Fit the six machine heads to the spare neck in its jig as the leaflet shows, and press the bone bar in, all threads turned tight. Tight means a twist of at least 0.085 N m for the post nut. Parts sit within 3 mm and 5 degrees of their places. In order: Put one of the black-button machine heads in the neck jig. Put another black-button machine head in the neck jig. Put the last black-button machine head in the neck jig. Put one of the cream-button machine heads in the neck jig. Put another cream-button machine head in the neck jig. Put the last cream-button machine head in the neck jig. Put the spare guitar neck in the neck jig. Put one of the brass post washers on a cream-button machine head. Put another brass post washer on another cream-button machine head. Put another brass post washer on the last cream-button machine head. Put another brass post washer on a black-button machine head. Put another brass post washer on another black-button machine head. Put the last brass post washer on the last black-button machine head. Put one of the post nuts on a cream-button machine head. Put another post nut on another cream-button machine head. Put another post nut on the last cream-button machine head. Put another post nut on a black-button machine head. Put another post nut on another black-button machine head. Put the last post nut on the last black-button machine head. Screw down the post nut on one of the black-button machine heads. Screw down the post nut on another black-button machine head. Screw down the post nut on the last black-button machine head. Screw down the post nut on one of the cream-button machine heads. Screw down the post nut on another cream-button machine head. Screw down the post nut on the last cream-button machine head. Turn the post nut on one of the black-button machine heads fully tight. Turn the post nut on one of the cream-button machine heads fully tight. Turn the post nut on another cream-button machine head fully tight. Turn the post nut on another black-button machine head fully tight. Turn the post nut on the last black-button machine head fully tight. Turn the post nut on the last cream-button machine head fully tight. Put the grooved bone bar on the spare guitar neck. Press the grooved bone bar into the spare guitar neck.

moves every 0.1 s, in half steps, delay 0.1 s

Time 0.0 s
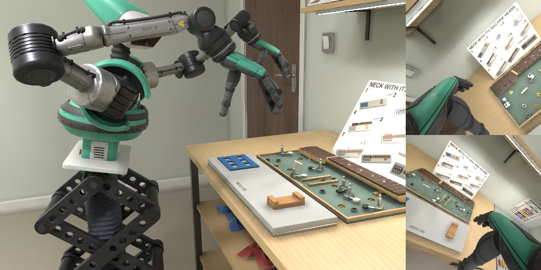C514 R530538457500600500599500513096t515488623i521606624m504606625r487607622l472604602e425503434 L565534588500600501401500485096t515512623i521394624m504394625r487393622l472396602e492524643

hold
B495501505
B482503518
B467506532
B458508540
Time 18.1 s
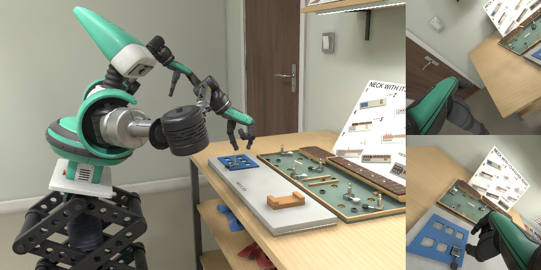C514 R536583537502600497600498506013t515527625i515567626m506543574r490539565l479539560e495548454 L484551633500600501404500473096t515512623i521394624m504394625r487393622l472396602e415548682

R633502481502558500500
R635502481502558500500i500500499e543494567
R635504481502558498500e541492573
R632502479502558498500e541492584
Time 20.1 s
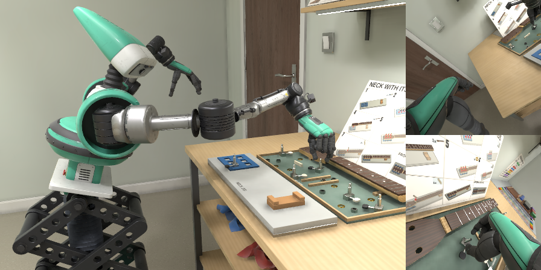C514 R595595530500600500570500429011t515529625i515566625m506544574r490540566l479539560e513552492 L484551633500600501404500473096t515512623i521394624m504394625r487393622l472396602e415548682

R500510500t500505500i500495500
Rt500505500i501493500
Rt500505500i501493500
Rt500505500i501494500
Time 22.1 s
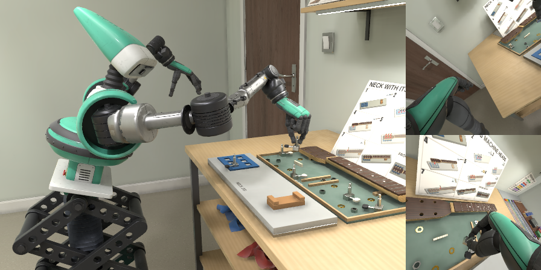C514 R571579537494600496591504460000t514537624i517555626m507544564r490541557l478541552e507545475 L484551632500600501404500473096t515512623i521394624m504394625r487393622l472396602e415548682

R366502537490438513500e483500462
R366502537489440511500r500502499e489502473
R368502537489440511500e492498485
R381504533489446511500e495494491
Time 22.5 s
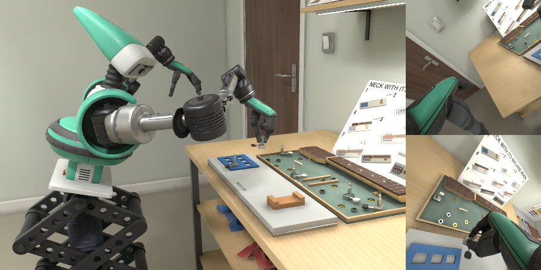C514 R547579543491599487599508494000t515537624i517555626m507545563r490542556l478542551e505545470 L484551633500600501404500473096t515512623i521394624m504394625r487393622l472396602e415548682

R403504526491456509500
R430518519493470507500
R459538513497482504500
R483546506498492502500t503510497
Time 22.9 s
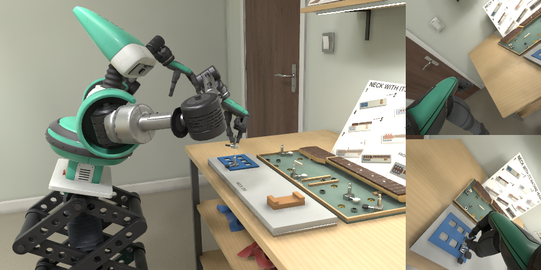C514 R527581549492597477596514525000t515537624i517555626m507545563r490543556l478542551e505545469 L484551632500600501404500473096t515512623i521394624m504394625r487393622l472396602e415548682

R496540500t503507498i500493498m500500501r500500501
R498524500t503505499i500495498m500499502r500499502l501499502
Rm500499503r500499503
Rt501506498m500499503r500499503l501499503
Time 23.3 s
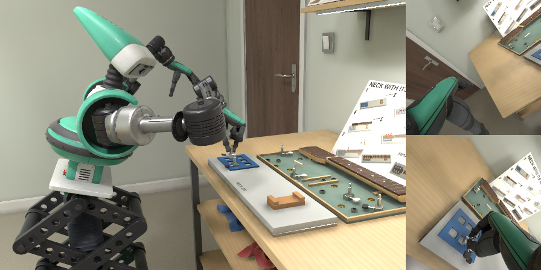C514 R526588549491597477595515527000t516536625i516556626m507544564r490542557l479541552e505548469 L484551632500600501404500473096t515512623i521394624m504394625r487393622l472396602e415548682

R500500500t500506498m500500503
hold
R500502500500498502500
R500508500502494504500
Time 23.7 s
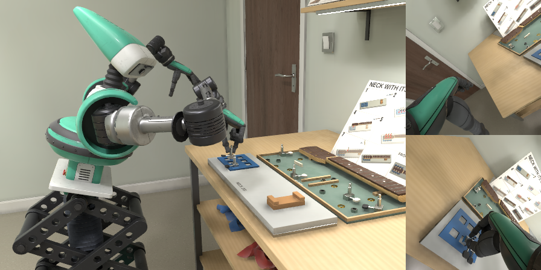C514 R526589549491597477595515527000t516537624i516556626m507544567r490542560l479541554e505548469 L484551633500600501404500473096t515512623i521394624m504394625r487393622l472396602e415548682

R500514500505490505500
R500516498503492506500
R500512500
R502508504
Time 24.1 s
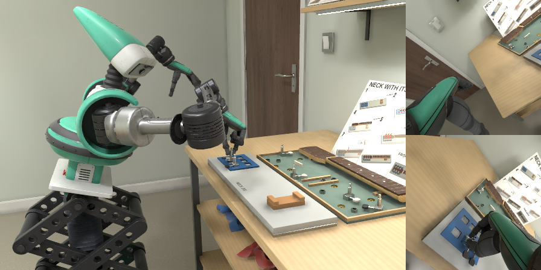C514 R526591549489597478593518532000t516537624i516556626m507544568r490542560l479541554e504550467 L484551632500600501404500473096t515512623i521394624m504394625r487393622l472396602e415548682

R503502506
R503500508
R503500506502500498500
R500500500509498495500
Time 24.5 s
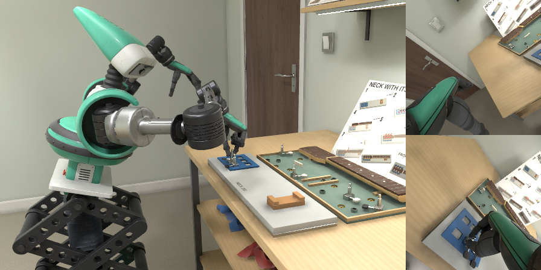C514 R526592550489597478593518532000t516537624i516556626m507544568r490542560l479541554e505550468 L484551633500600501404500473096t515512623i521394624m504394625r487393622l472396602e415548682

R495502493519498490500
R492504487526498485500
R492504485528498484500t499504499i500496499r500500501
R492504487525498487500t500501500i500499500r500500501
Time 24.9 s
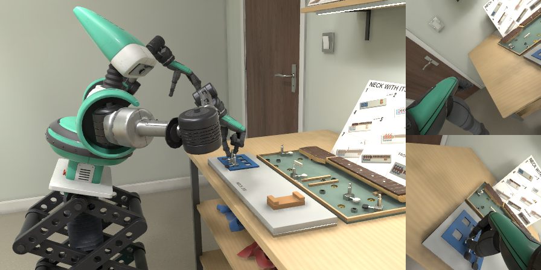C514 R526593550496599488593508535000t517537624i516556626m507544568r490542560l479541554e501552462 L484551633500600501404500473096t515512623i521394624m504394625r487393622l472396602e415548682

R495504489517500492500t500499500i500501500r500500499
R497502494509500495500t500497500i500503500r500500499
Rt500497500i500504500
Rt500497500i500504500
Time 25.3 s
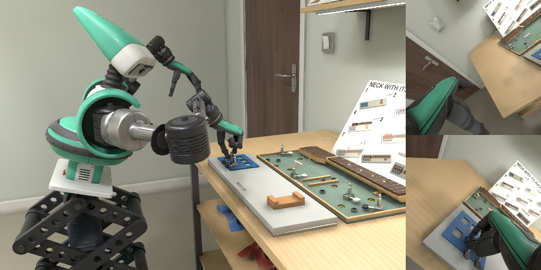C514 R525593548503600501593497535000t517536624i516556626m507544568r490542560l479540554e495554454 L484551633500600501404500473096t515512623i521394624m504394625r487393622l472396602e415548682

Rt500494500i499507500m500500501r500500501l500500501
Rt499495500m500500502r500499503l500499502
Rt499497500r500499505l500499504
Rt499500500i499501500m500500502
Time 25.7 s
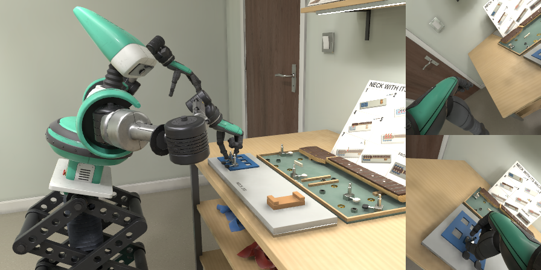C514 R525593548503600501593497536008t516530624i516563625m507544569r490541562l479540556e495554454 L484551633500600501404500473096t515512623i521394624m504394625r487393622l472396602e415548682

R498492500m500500502r500499503
R498478500m500500502l500500501
R503460496t500497500i500503500m500500502l500500501
R509446489500504500500m500500502r500500501e495472495
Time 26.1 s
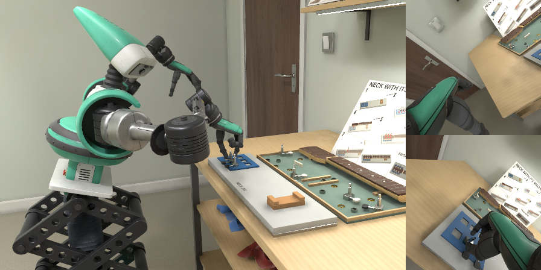C514 R525592548503600501593496536008t515531624i515564626m507544571r490540565l479539558e495553454 L484551632500600501404500473096t515512623i521394624m504394625r487393622l472396602e415548682

R523450473500510500500e489478489
R541470455500516500500m499500502e479490478
R562488432500522502500
R580496413500528502500
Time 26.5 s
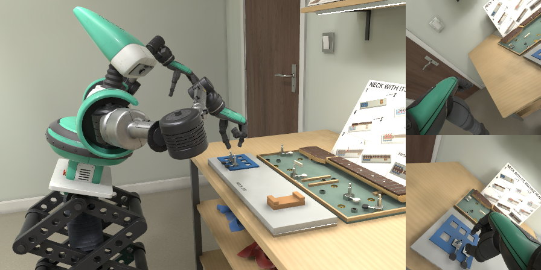C514 R531583542503600501596496529013t515528624i515566625m506544574r490540566l479539559e491550450 L484551633500600501404500473096t515512623i521394624m504394625r487393622l472396602e416548682

R590498400500532500500
R594500396498534500500
R596500395498534500500
R596498397500534500500
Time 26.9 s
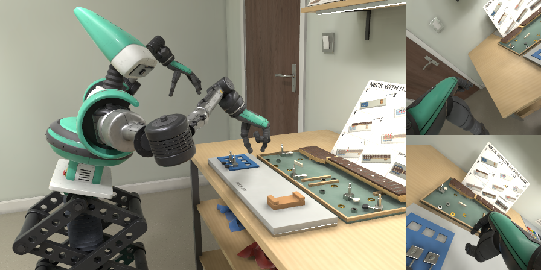C514 R546583524502600501599498510013t515528624i515566626m506544574r490540566l479539559e485552445 L484551632500600501404500473096t515512623i521394624m504394625r487393622l472396602e416548682

R596500397500534500500e491496493
R596500395500534500500
R596500395500534498500
R596502397500534498500
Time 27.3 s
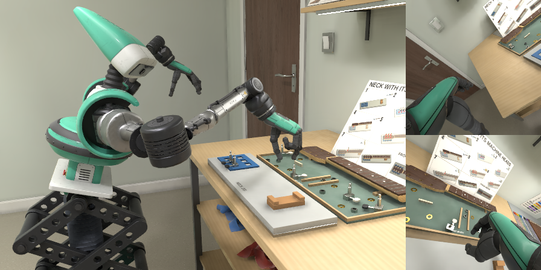C514 R567583500501600501599499484013t515528624i515566626m506544574r490540566l479539559e484552444 L484551632500600501404500473096t515512623i521394624m504394625r487393622l472396602e415548682

R596500397500534498500
R596500397498536500500
R596502397498536500500
R596500397500534498500e546490545
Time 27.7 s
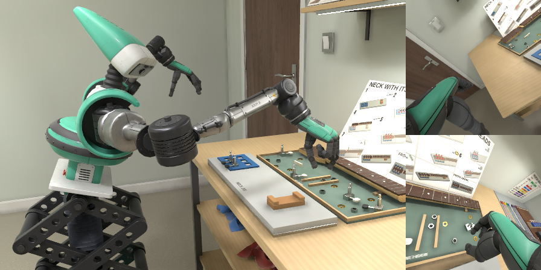C514 R586583479500600501592500461013t515528624i515566626m506544574r490540566l479539559e491552450 L484551632500600501404500473096t515512623i521394624m504394625r487393622l472396602e415548682

R591500404500532498500
R580498415498528498500
R561500438498522498500
R541498459498514496500
